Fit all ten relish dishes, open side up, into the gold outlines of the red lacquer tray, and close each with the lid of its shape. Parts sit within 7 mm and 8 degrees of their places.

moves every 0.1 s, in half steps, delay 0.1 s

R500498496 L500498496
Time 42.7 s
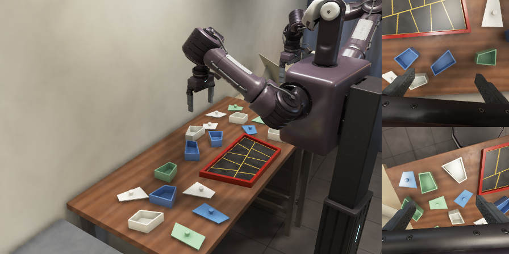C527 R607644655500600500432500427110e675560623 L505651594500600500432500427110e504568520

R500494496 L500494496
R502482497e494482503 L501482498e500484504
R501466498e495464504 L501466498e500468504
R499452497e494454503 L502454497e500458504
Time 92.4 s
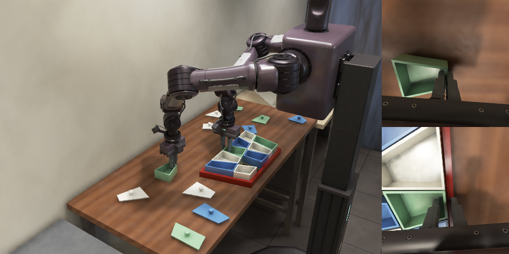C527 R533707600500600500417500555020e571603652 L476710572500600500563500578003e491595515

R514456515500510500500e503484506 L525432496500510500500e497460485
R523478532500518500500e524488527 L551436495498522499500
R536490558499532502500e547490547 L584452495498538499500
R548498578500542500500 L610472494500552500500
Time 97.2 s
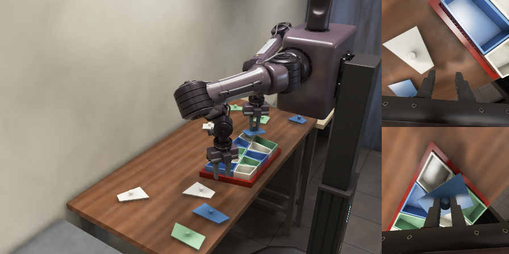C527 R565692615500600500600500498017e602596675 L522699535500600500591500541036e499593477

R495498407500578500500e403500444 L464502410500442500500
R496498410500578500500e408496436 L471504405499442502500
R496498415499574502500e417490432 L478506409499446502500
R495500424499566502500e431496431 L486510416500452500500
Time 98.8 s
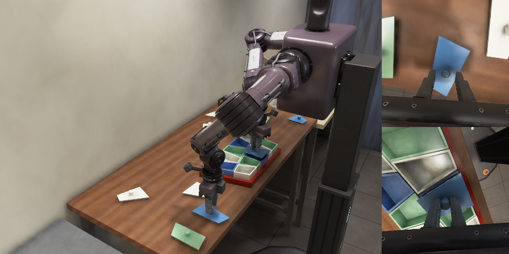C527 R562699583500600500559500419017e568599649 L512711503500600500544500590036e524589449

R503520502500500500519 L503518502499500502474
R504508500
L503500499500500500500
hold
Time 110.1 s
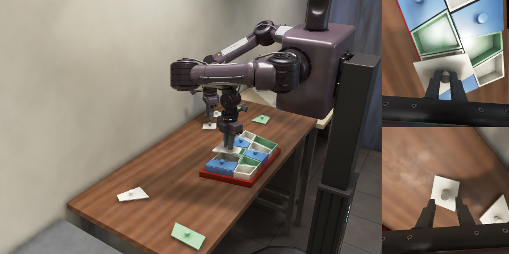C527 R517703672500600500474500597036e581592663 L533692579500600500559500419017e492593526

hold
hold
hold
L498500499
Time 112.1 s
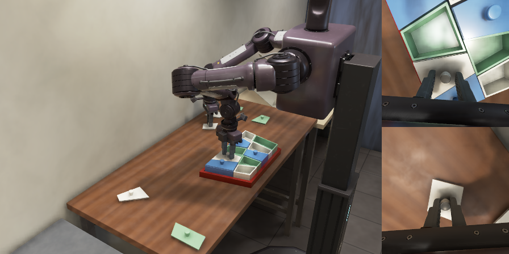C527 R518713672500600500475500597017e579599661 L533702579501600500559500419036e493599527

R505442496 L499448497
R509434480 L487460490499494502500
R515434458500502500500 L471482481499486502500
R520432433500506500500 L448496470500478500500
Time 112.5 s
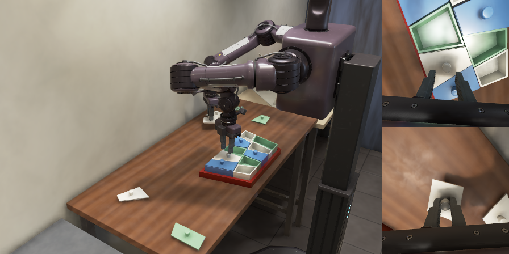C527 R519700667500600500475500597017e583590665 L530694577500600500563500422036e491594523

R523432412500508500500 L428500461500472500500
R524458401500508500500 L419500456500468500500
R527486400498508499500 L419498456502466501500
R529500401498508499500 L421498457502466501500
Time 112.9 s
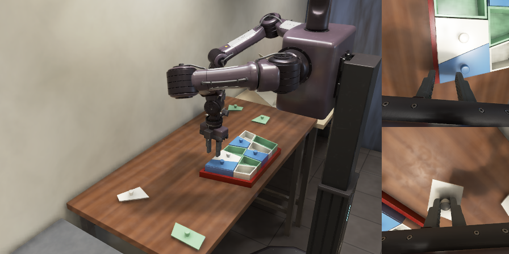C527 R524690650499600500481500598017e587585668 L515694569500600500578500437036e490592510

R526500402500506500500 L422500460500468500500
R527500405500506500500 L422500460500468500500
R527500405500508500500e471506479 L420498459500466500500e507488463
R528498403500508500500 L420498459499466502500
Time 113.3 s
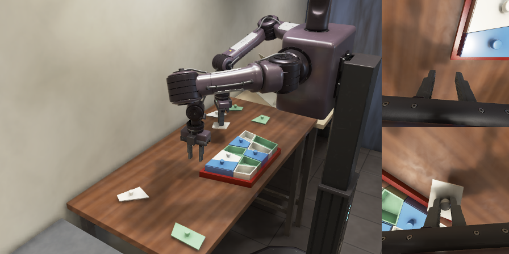C527 R530691625500600500487500599017e582587665 L494694559501600500593500462036e492590493

R528498403498508499500 L420498459499468502500
R528500403498508499500 L423498458500468500500
R527500405500508500500 L424498459500466500500
R528498403500506500500 L423498461499466502500
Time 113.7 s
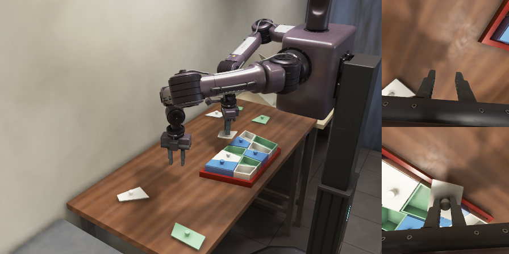C527 R535691606500600500493500600017e577589660 L478694550501600500599500484036e494589488

R528498403500506500500 L422498460499468502500
R529498406500508500500 L422498460500468500500
R530498404500508500500e453500434 L423498458500468500500
R528500403500508500500e452490427 L424504459499468502500
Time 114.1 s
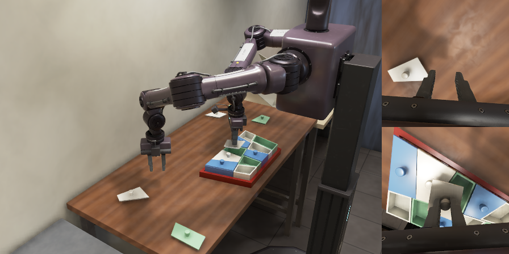C527 R542690581500600500499500600017e564593645 L458694540501600500599499513036e495590486

R527502405500508500500e459502426 L423510461499468502500
R528502410498508499500 L427520463499468502500
R525502420497506501500 L434528467499472502500
R517504443499504502500 L454532476499480502500
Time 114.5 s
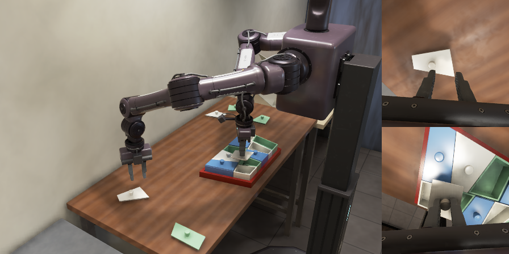C527 R546691563500600500504500600017e558594632 L443698532501600500594500534036e493592490

R513504466 L473528487499488502500
R508500486500502500500 L490516494501494503500
hold
R504498500 L504496500500500500500
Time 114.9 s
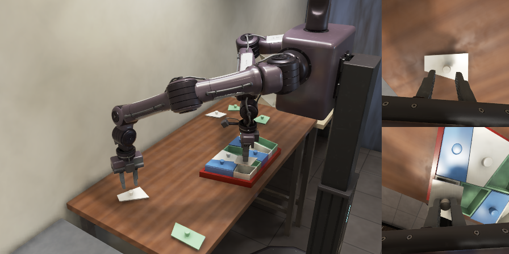C527 R548692556500600500506500600017e556597625 L437703529500600500591500542036e492596495

L504496500
hold
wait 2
L506496501
hold
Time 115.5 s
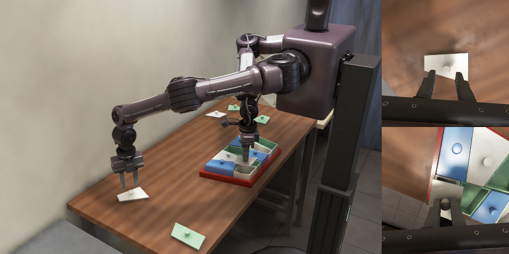C527 R548692556500600500506500600017e556597625 L437703529500600500591500542036e493596495

L506496501
hold
hold
hold
R504514500500498500500 L503512499
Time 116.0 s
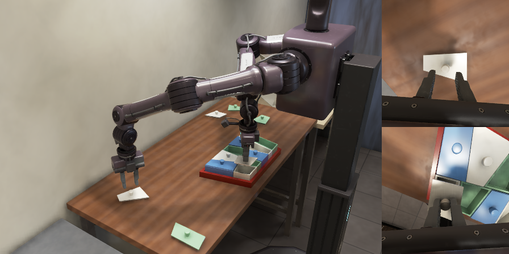C527 R548692556500600500506500600017e556597625 L437703530500600500591500542036e493596495

R504530500 L503526499
R503536502 L503534502
R502536501 L503534502
R502530501 L504528500
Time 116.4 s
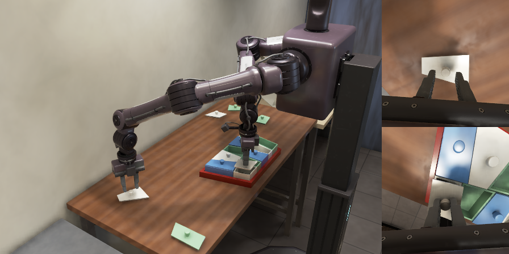C527 R548697557500600500505500600017e556600624 L437708530500600500591500542036e492599497

R504520500500500500519 L504516500500500500474
R504508500 L503506499
hold
hold
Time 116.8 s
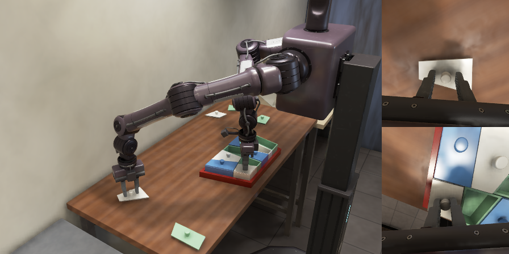C527 R548702556500600500505500600017e556602623 L437713530501600500591499542036e493602500

hold
R502500501
hold
hold
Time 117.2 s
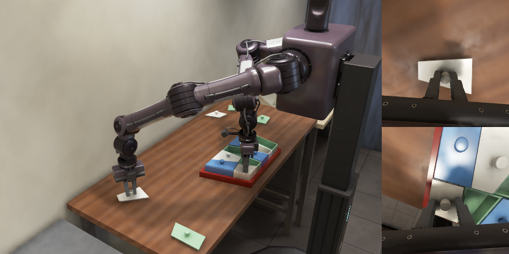C527 R548702557500600500505500600036e556602623 L437713530501600500591500542017e493602500

R504494500 L504492500
R504470500 L504466500
R502448504 L506440501499498502500
R501458519499510502500 L521432507499492502500
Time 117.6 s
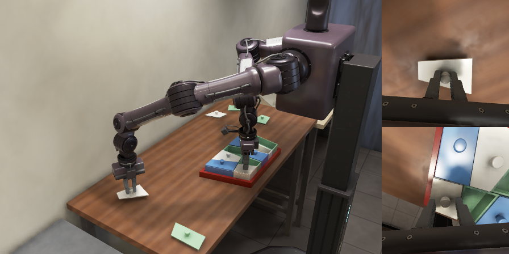C527 R548696557500600500505500600036e556599624 L437707530500600500591500542017e493598496

R499480538501522503500 L541432517500484500500
R494494566500538500500e518488557 L564428530501474498500
R491498587500550500500e525472569 L584428539501464498500e510470458
R493500597500554500500e532474573 L591454543500460500500e509482473
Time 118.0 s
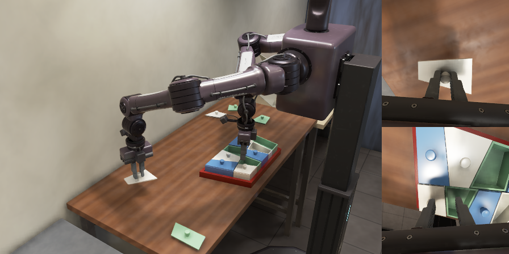C527 R547694570500600500532500595036e560595637 L450692536500600500581500559017e495591485

R493498597500556500500 L592484544498460499500
R491498596500556500500 L593498542498460499500
R491500596500554500500 L592500541500460500500
R492500595500554500500 L592498541501460498500
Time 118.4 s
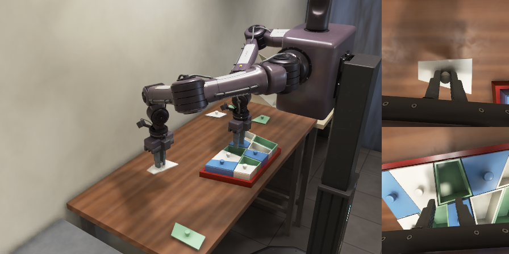C527 R544694589500600500565500576036e568594650 L467690544500600499562501578017e496591483

R492500595500556500500 L593498542501460498500
R492498595500556500500 L592498541500460500500
R493498597500554500500 L592498541500458500500
R491500596501554498500e549492535 L591498543500458500500e487510539
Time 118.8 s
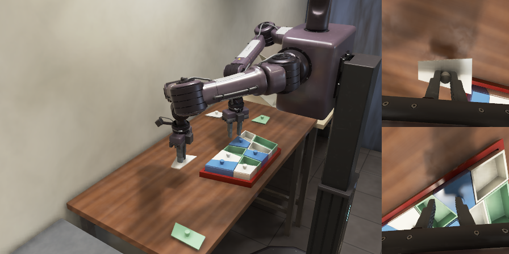C527 R542694614500600499593501537036e584593666 L490690554500600500531500595017e495595486

R491500596503556499500e543492529 L592500544500460500500e486508545
R491500596502556501500e545496526 L591498543500460500500e483500557
R492498595500554500500 L592498541500460500500e484492569
R492498595500554500500 L591498543500460500500e486492577
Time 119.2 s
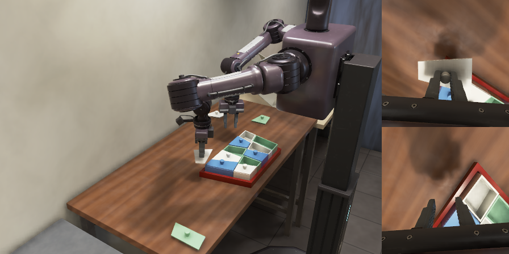C527 R540694633500600500600500499036e592592671 L508690563500600500505500600017e493595494

R491498596500556500500 L592498541501458498500e491486587
R491500596502556501500 L592498541500458500500e496494592
R492498595502554501500 L592498541500460500500e503496599
R492498595500554500500 L592498541501460498500e512488604
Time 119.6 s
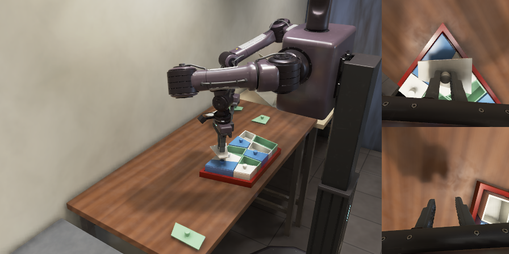C527 R537694654500600500590500457036e600592675 L528690573500600500474500596017e490593513

R492498595500556500500 L589498542501458498500e519492600
R491500592500556500500 L590498540500458500500e530496605
R489498593502554501500 L590498540500460500500e538498602
R490500594502554501500 L591498538500460500500e546500598
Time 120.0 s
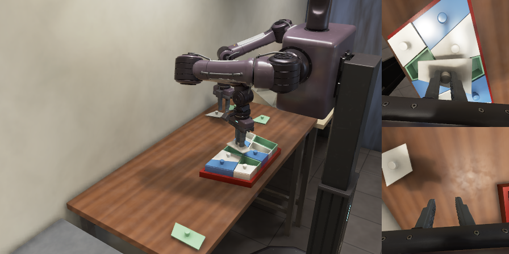C527 R535694676500600499564499423036e602593675 L548690582500600500445500584017e495592537

R491502592500554500500 L591498538500460500500e553500593
R490504586500552500500 L585498537501462498500e555506577
R490506577503548499500 L576498532501464498500e554492568
R493508556503536499500 L556498523501474498500e544492548
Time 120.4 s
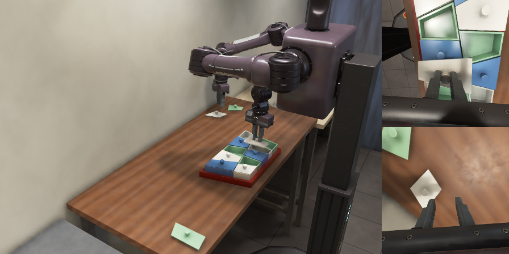C527 R532696699500600499523499403036e595597672 L569690592500600500421500561017e510591562

R497506530502520501500 L532498512500484500500e525502526
R499502511502508501500 L517498503
R503500499
hold
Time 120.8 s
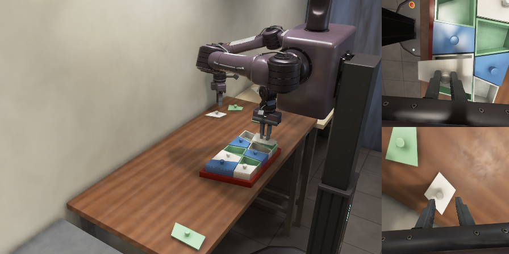C527 R531697704500600500514500401036e591599670 L574689594500600500417501555017e513592565

L499500497
hold
hold
R503498495 L498500496
R502498492 L497500494
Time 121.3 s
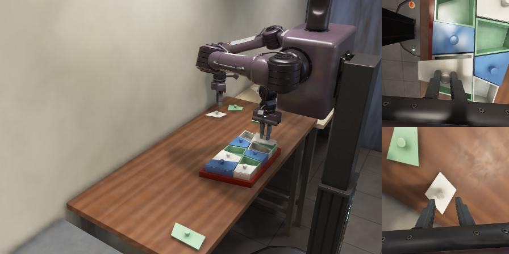C527 R531697704500600500514500401036e591599670 L574690594500600499417501556017e513592565

hold
hold
hold
B502500500
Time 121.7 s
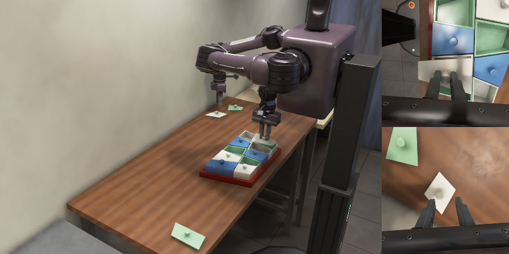C527 R531697704500600500514500401036e591599670 L573690594500600499417501556017e513592565

B507499499
B513498498
B513499498
hold
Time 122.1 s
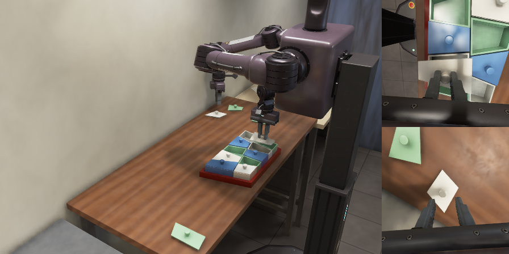C527 R529697706500600500514500401036e589599672 L571690596500600500417500556017e511592567

hold
hold
L509496492502500501500
hold
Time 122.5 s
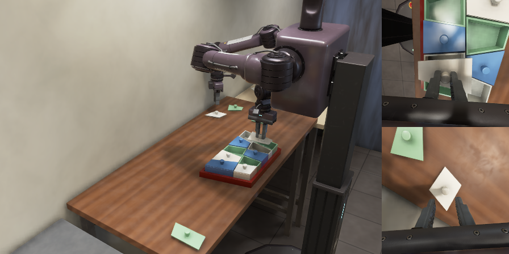C527 R529696706500600500514500401036e589598673 L571690596500600500417500556017e509592568

hold
hold
hold
hold
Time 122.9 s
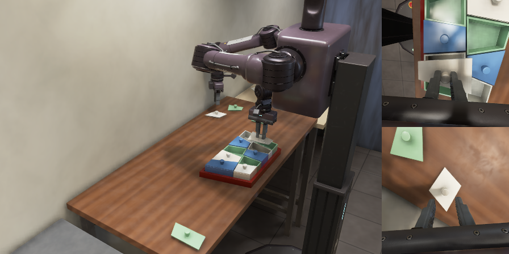C527 R528697707500600500514500401036e588599672 L570690597501600500417501556017e509592568

hold
R506518494 L505506496
R506538494 L505512496
R503530495 L502508497502500501500
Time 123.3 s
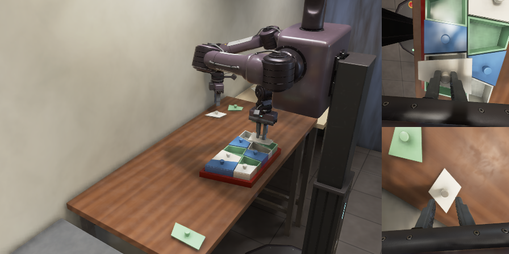C527 R529700706500600500514500401036e588600672 L570691597500600500417500556017e510592568

hold
R503496495502500501500
hold
hold
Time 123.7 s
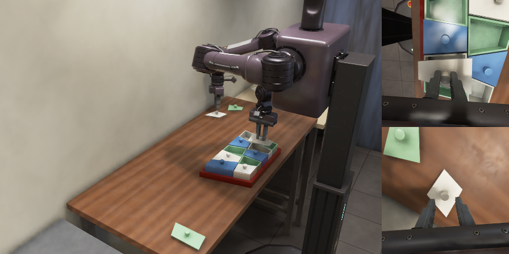C527 R529703706500600500514500401036e588602672 L570692597500600500417500556017e510593569

hold
hold
R500498496
R500496496
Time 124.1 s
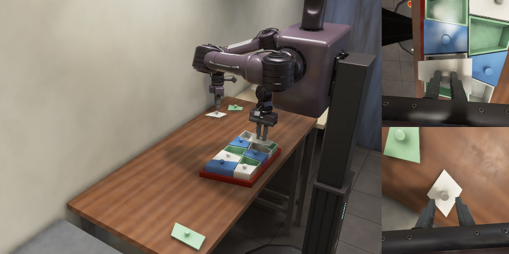C527 R529703707500600500514500401036e588602671 L570692597500600500417500556017e510593569

hold
hold
hold
R502512497 L500514500
R501526498 L499528502
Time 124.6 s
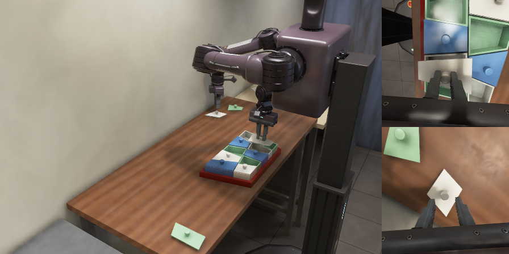C527 R529703707500600500514500401036e587602671 L570692597500600500417500556017e510593569

R500536496 L500536500
R503536495 L499536497
R503528495 L499530497
R503516495500500500474 L502520497500500500519
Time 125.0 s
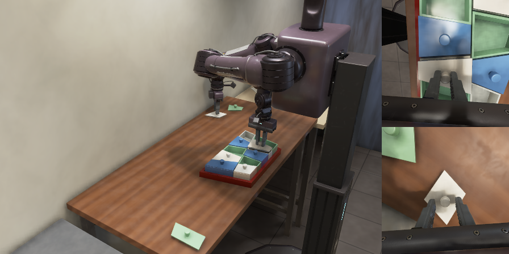C527 R528712707500600500514500401036e582608666 L570701597500600500417500556017e511598569

L502508497
R505498496
L501500498
hold
